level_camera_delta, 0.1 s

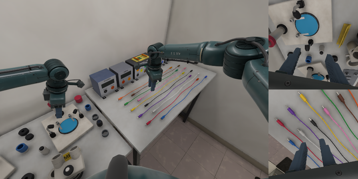R 97 409 494, 0 100 0, -24 0 97, 28. L -337 403 326, -32 94 -8, 42 7 -91, 56. Base. Camera 1371, 0 65 76, 100 0 0

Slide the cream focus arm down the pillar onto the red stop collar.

R500500500500500500500 L514510446501487496500 B500500500
